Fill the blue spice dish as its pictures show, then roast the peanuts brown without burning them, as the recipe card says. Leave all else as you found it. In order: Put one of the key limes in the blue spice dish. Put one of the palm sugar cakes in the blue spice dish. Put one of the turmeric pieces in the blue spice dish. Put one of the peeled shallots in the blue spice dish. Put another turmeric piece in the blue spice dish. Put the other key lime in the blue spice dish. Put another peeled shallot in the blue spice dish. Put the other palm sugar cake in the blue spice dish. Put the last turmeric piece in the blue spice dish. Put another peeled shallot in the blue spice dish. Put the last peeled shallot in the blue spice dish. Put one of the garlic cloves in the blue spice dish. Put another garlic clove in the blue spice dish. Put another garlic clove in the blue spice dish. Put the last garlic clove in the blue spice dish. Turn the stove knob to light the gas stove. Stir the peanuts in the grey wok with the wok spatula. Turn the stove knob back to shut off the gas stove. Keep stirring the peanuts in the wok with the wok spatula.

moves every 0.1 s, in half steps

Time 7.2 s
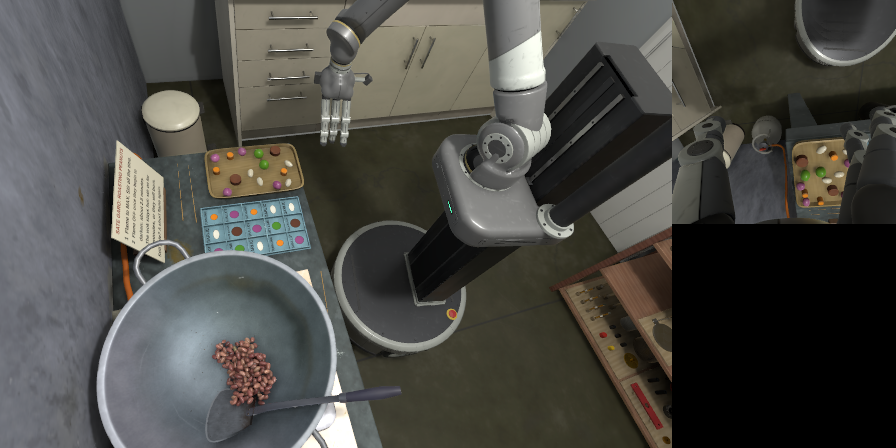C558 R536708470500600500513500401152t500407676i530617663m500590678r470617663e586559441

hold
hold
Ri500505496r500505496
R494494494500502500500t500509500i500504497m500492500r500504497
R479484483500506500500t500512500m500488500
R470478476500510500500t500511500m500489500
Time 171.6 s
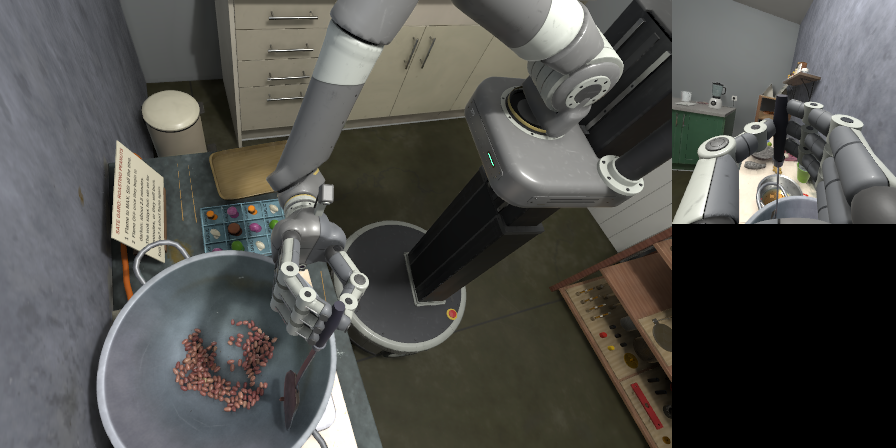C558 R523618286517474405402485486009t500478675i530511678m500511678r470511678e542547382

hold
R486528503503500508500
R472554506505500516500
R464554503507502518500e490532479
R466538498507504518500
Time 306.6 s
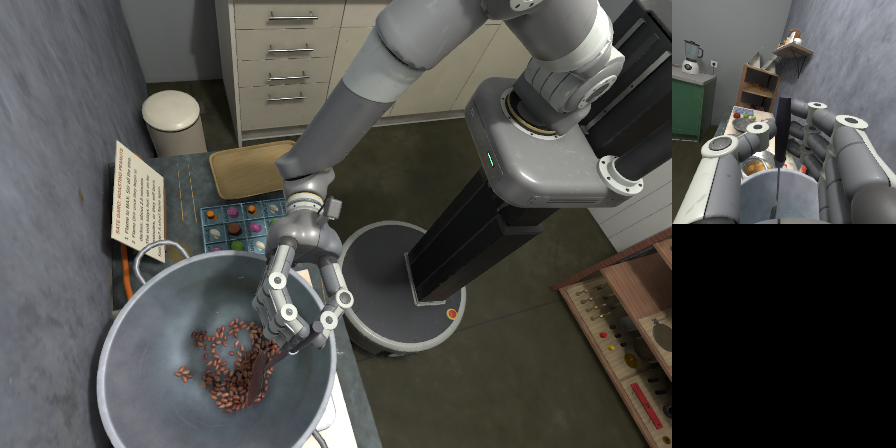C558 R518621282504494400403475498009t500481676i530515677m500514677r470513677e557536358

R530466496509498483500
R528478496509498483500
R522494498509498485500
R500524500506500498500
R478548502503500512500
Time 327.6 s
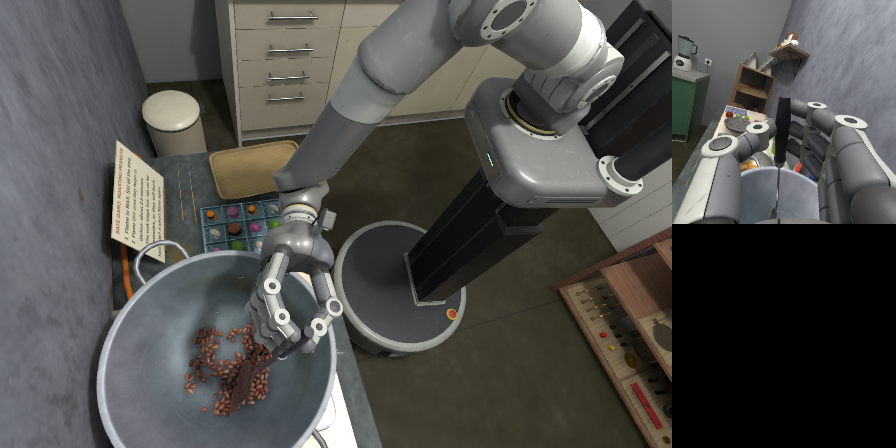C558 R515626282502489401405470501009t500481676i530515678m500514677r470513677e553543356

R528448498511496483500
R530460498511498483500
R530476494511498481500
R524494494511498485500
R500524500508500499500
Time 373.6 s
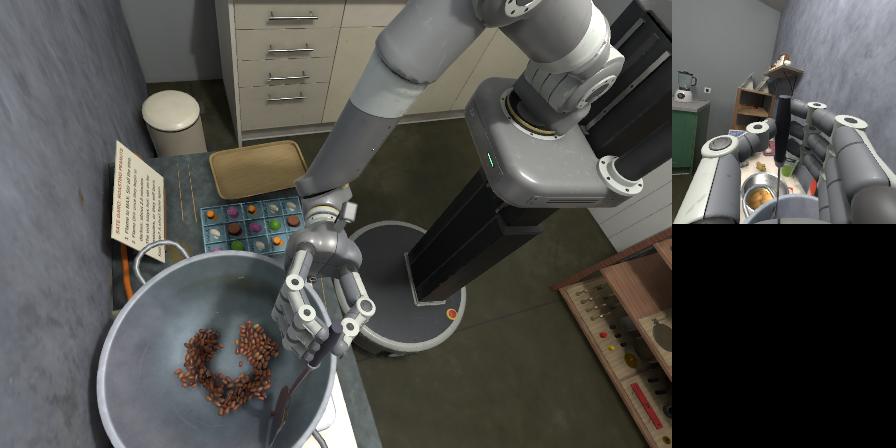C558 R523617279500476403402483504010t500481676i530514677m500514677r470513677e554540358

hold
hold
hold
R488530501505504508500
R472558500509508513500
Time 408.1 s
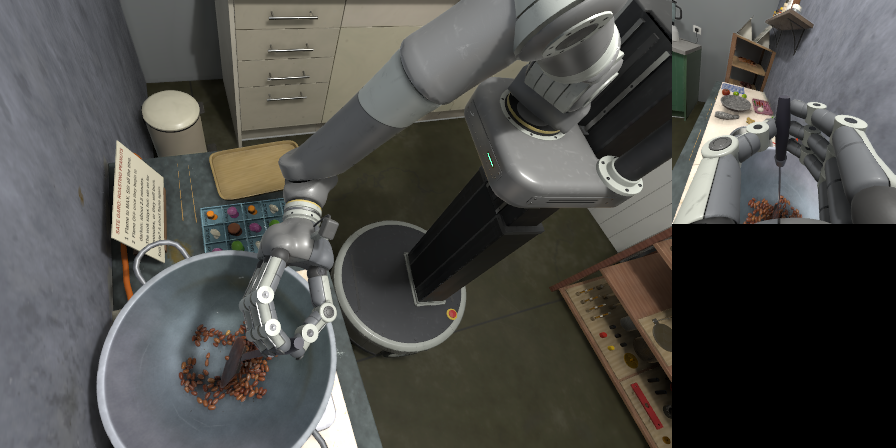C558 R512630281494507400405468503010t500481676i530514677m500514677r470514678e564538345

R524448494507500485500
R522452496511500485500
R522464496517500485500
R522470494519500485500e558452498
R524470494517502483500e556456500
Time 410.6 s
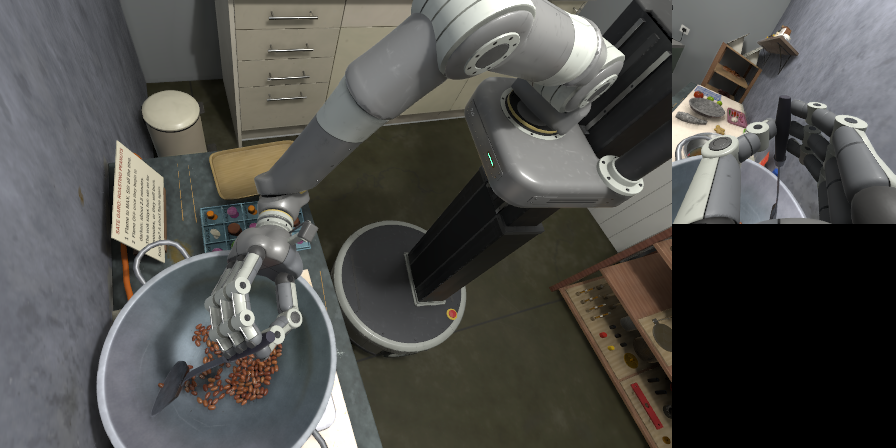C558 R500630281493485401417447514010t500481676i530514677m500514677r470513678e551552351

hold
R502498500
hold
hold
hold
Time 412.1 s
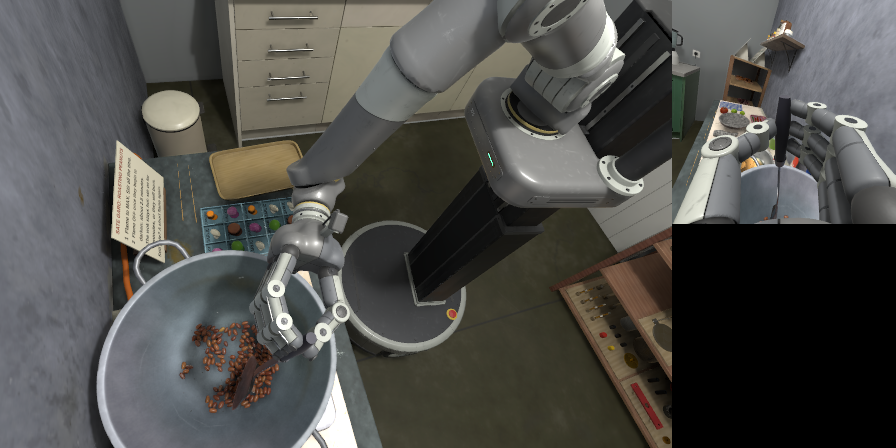C558 R516624280494495400404472507010t500481676i530514677m500514677r470513678e560537351

R528460494507498481500e544450499
R528466494507498481500e540454503
R528478494507498483500
R522494494507498485500
R500524500506500498500
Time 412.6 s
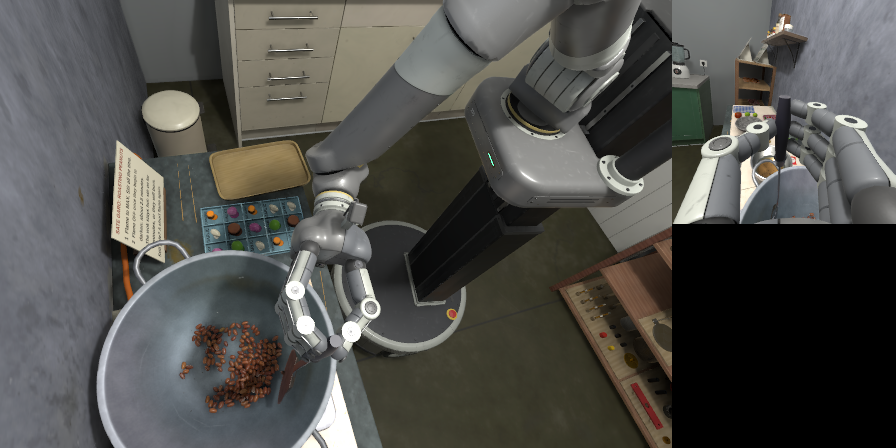C558 R524617278496503400401488504010t500481676i530514677m500514677r470513678e570526351

R478548506505500512500
R467548508503500518500
R467536508503500518500e479536483
R469528508503500520500
R468522506503500520500
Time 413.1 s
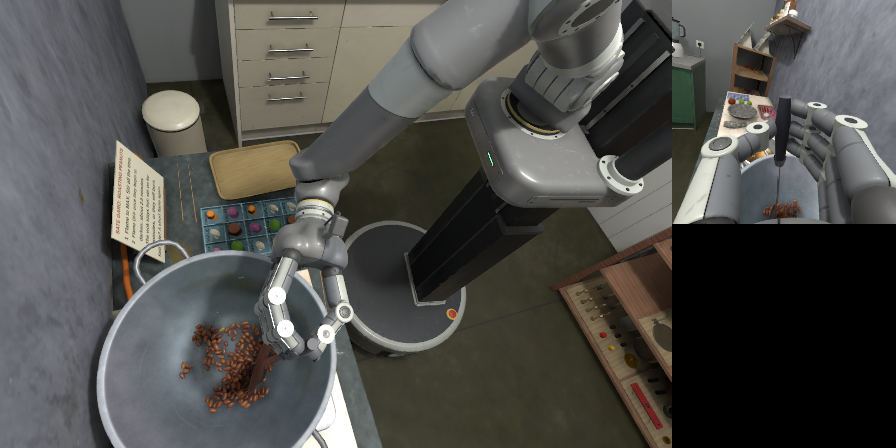C558 R516628280495506400404474503010t500481676i530514677m500514677r470513678e564536347

R464518507505500518500
R467514508505502518500
R473494508507502516500
R476476508511500513500
R478474508517500511500e533474488
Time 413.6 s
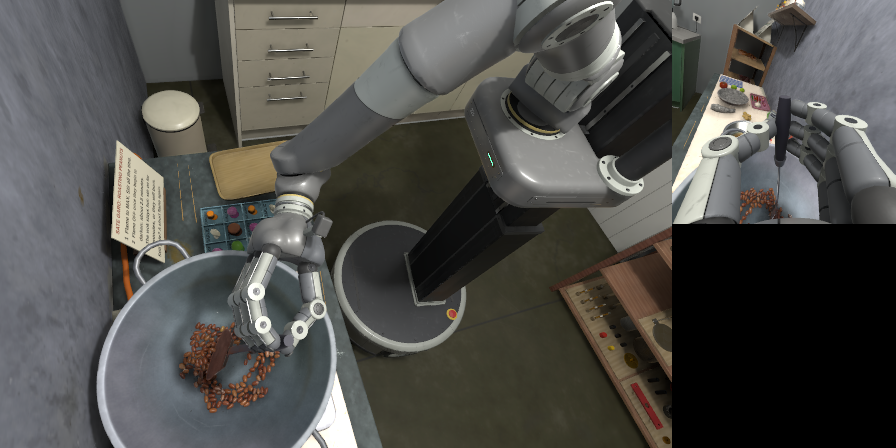C558 R507629282494512401409460501010t500481676i530514677m500514677r470513678e564537346

R478482508521500509500e537476481
R479486510523500508500t500528487i500485494r500486494e535480483
R475488512525498508500
R477498516523498508500
R481508515519498507500
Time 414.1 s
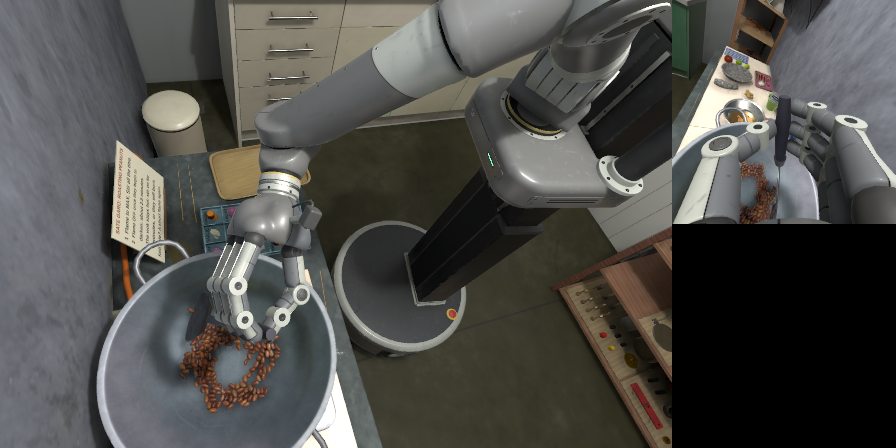C558 R501626285494532405412453490010t500481676i530514677m500514677r470513678e572532342

R502524502508502497500
R525532488495504488500
R537524485489504485500
R537506485489504485500e498502500
R537496487489504485500e504494502
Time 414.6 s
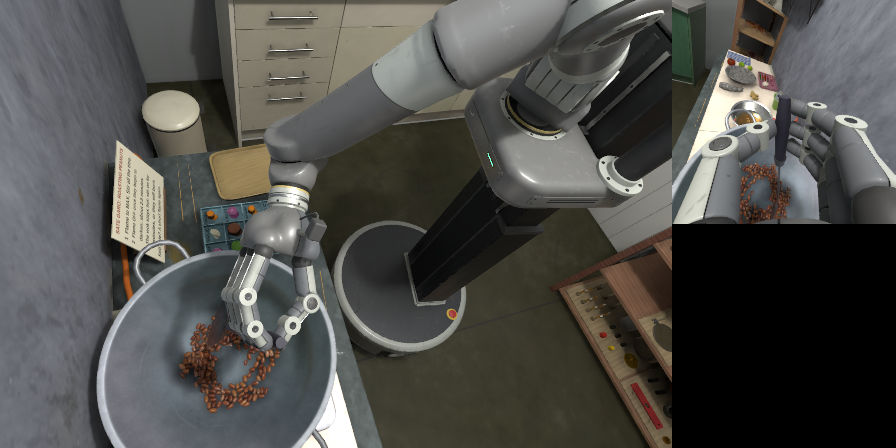C558 R506632283494529405408462494010t500481676i530514677m500514677r470513678e571533342

R537490487489504485500e503490508
R531482490487502485500e501488512
R527472492485502487500
R524464494481500489500
R520460497475500494500
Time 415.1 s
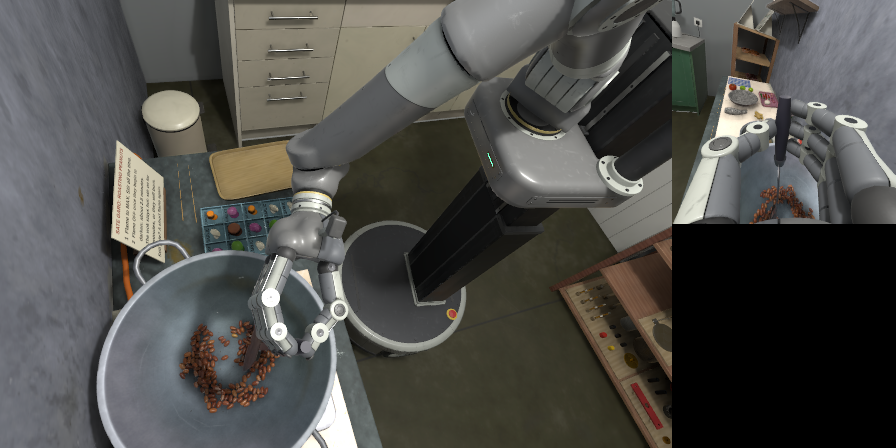C558 R515625280495517402403474501010t500481676i530514677m500514677r470513678e571530345

R518468497474500496500
R518480497472500496500
R520484497470498494500
R520484497470498494500e459530519
R518490497472498496500
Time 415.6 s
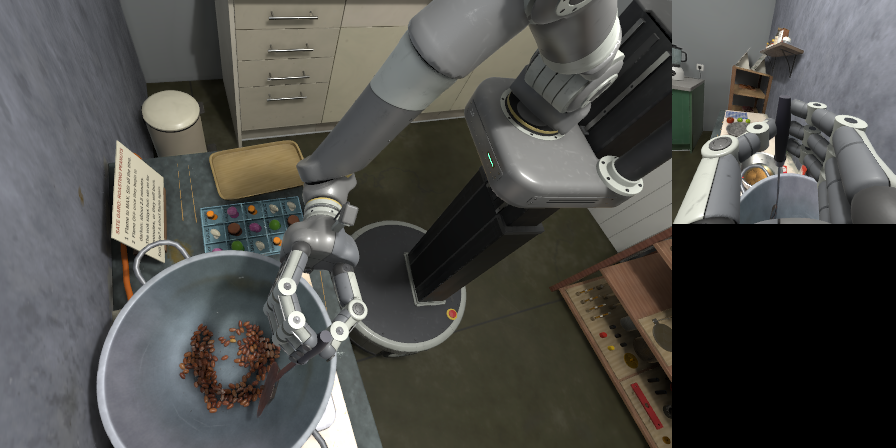C558 R520618279495490401402481507010t500481676i530514677m500514677r470513678e562534352

R518494495476496496500
R510498497486498497500
hold
R502498500498500500500
hold
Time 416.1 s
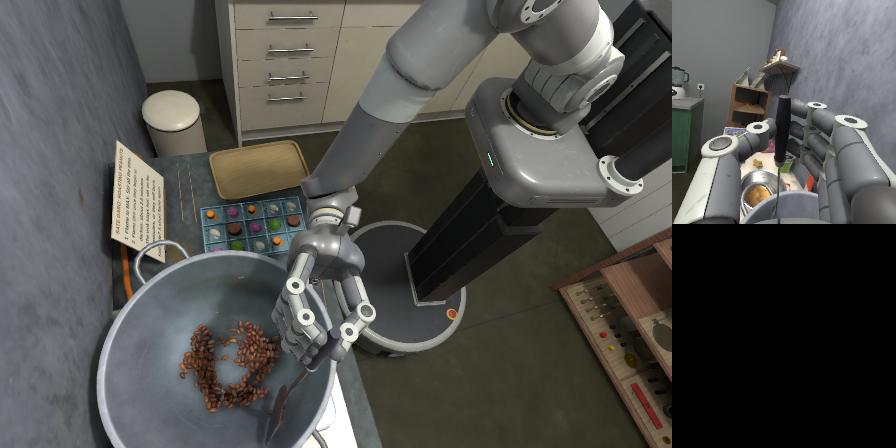C558 R523617278496478402402483508010t500481676i530515677m500514677r470513677e557539355

hold
hold
R500500502
hold
R498504500500500502500
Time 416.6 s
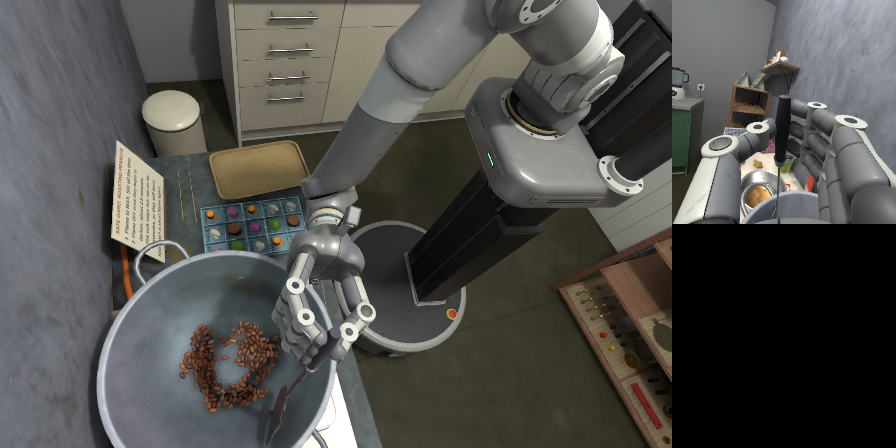C558 R523617278496478402402483508010t500481676i530515677m500514677r470513677e557539355

R486528501505504508500
R474554502509506513500
R466554504509506515500e490536477
R466538506511506515500
R468524506511506517500
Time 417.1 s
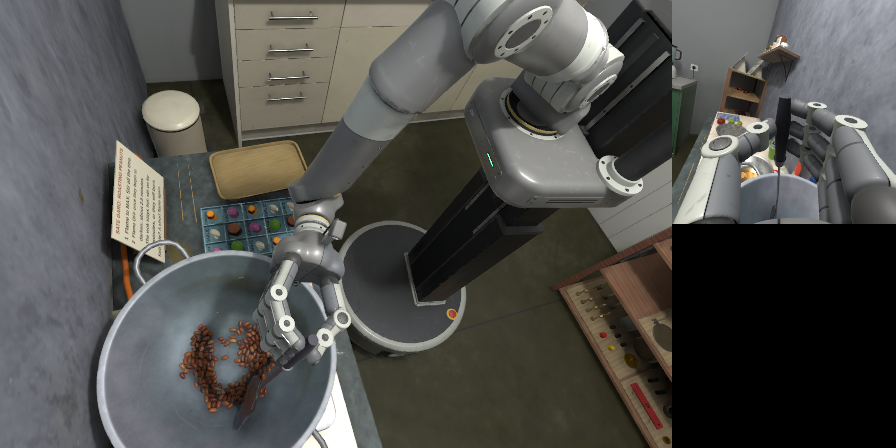C558 R516628279494485401405472510010t500481676i530515677m500514677r470513677e555546350

R467518508511504517500
R465512509513504515500
R466504506513504515500
R472484506513504515500
R475466508515502513500
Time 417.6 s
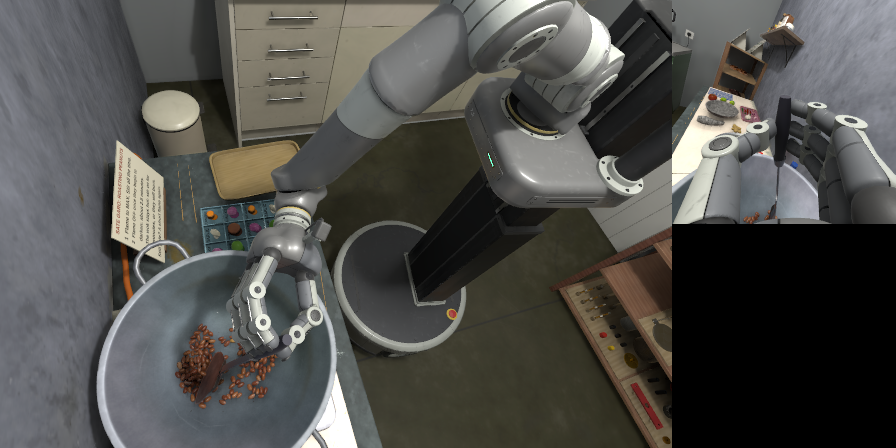C558 R507630281492495400410456509010t500481676i530515677m500514677r470513677e557545348

R471472510517502513500e531470484
R469488510517502513500e525486480
R469508508517502513500
R473518508515502511500
R498524502506500500500
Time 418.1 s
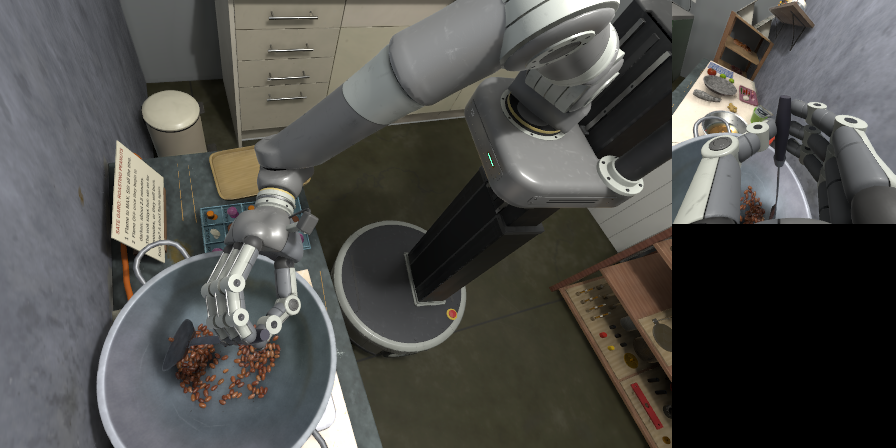C558 R498629283491510401416446502010t500481676i530515677m500514677r470513677e562542344

R524526496499500488500
R536516493497502484500
R537502491497502484500
R537494491495500482500e510488499
R535490491495498482500
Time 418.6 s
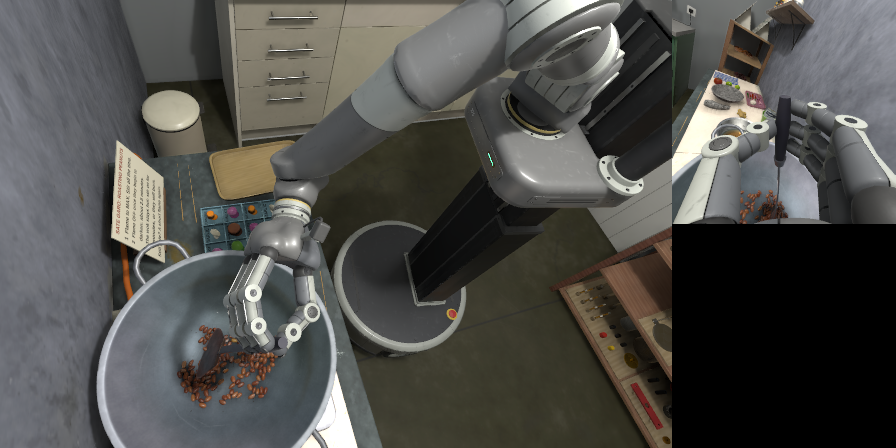C558 R507632282491509401409459504010t500481676i530515677m500514677r470513677e563541343

R533488492497498482500
R532482494497500482500
R528464496501500484500
R522448496507500485500
R522452494513500485500e554444500
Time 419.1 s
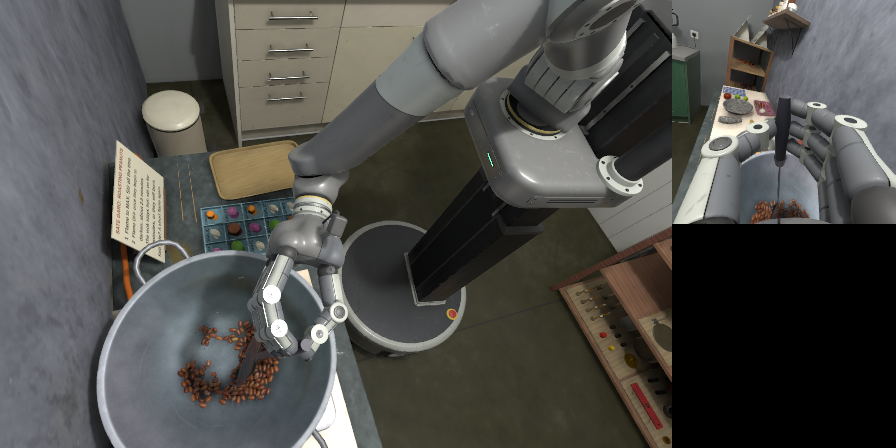C558 R515624280493510401404474504010t500481676i530514677m500514677r470513677e569531346

R524464494515500483500e556452496
R524470492515500483500
R522470494517502483500
R522474496517502485500
R520488499513502487500
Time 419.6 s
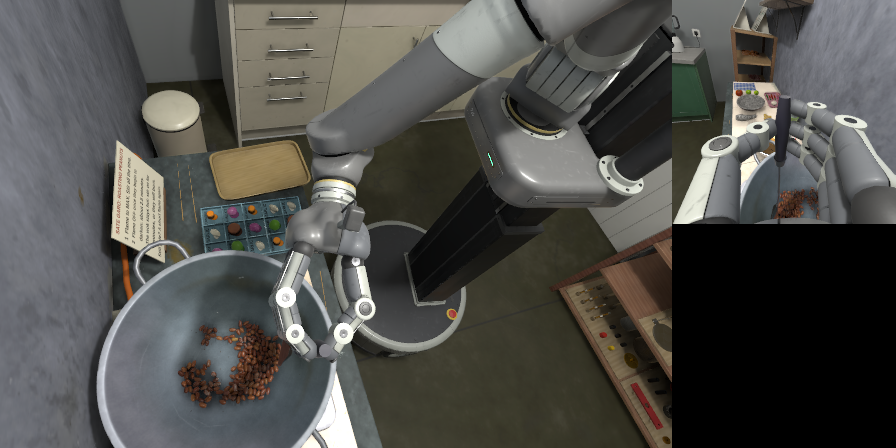C558 R521616278495526404401489503010t500481676i530514677m500514677r470513678e584519347

R498526500506500500500
R476556504501496514500e464544473
R465558509497494518500e456552473
R467542510497496520500
R471528512497496520500
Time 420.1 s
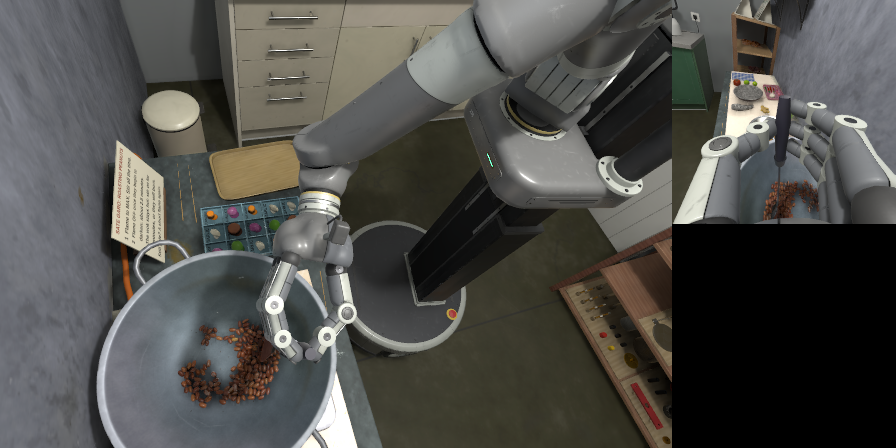C558 R516627279494527404402479500010t500481676i530514677m500514677r470513677e577528342

R469522510497496520500
R465518509497498520500
R467510510495498520500
R476488508489500517500
R482470505481500513500e477510514
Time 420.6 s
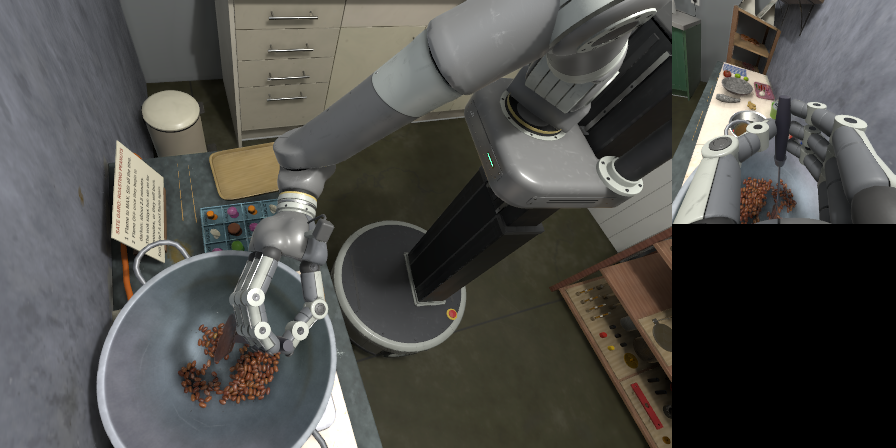C558 R508631282493522403407463499010t500481676i530514677m500514677r470513678e569534343

R486478501477500514500
R484496499475500514500
R482504497473500514500
R482506497473500516500
R484514495473502516500
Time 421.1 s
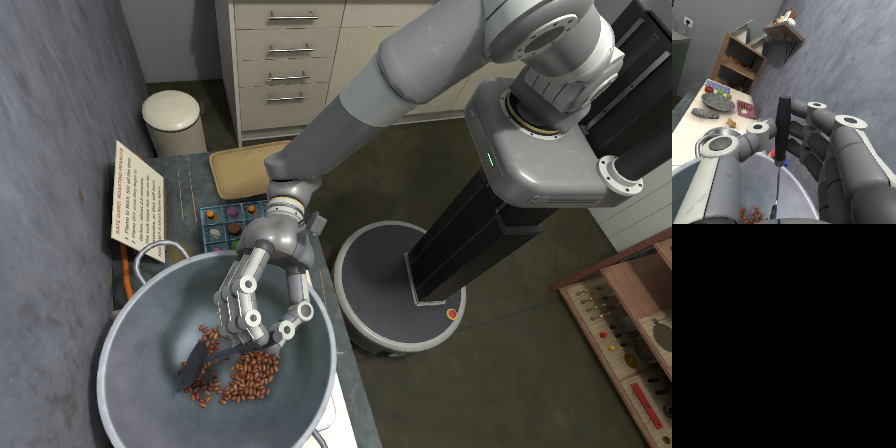C558 R503627281491496400413451510010t500481676i530515678m500514677r470513677e557544348

R483520493477502514500
R490514495486502507500
hold
R502498502
R502500502500500502500
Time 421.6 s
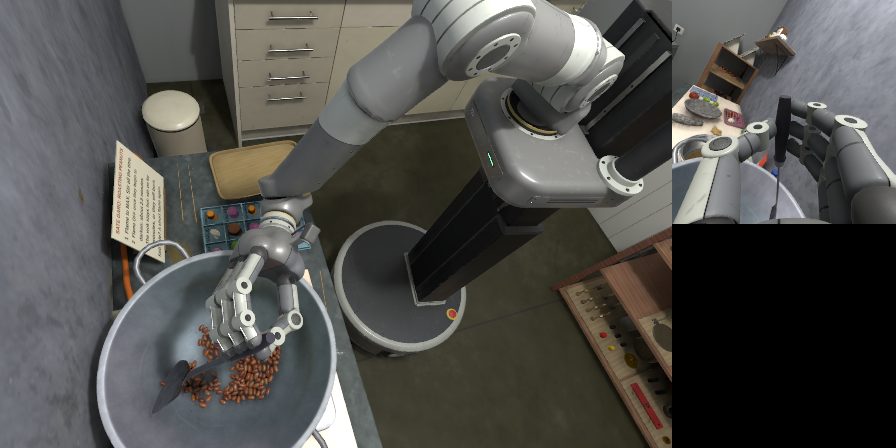C558 R501630280491484402417447517010t500481676i530515678m500514677r470513677e551552351

hold
hold
hold
hold
R516510501502494494500
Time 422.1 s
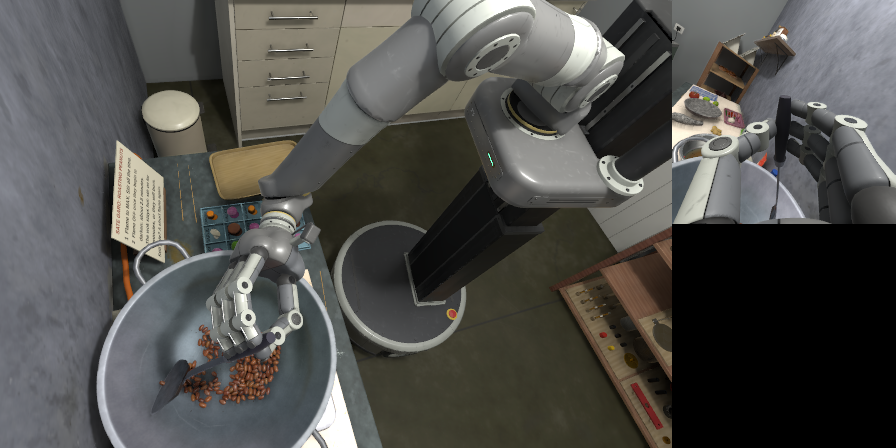C558 R501630280491484402417447517010t500481676i530515678m500514677r470513677e551552351

R530518502503492486500e502504494
R536510503503494482500e508492493
R536498501505494482500
R534490500505496482500
R532484500505496484500
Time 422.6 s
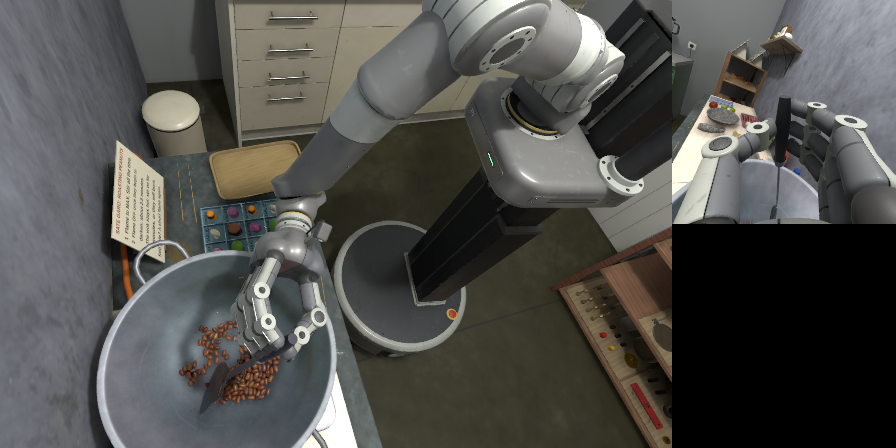C558 R510632281494489401408461510010t500481676i530515678m500514677r470513677e553549350

R528468498505496486500
R528454496505496486500
R528452496507498483500e542444499
R528458496507498483500e544448497
R528462494507498481500
